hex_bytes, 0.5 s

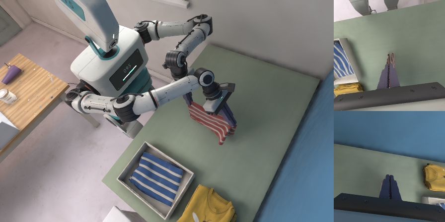R 125 803 379, 41 84 -35, -59 -5 -81, 3. L -52 807 510, 11 98 -14, 60 5 80, 4. Base. Camera 1004, -17 85 50, 98 20 0

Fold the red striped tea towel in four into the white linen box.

81A93D6CE7697F17A2FFF85F6B76DD8C57F37DCFFF800800800
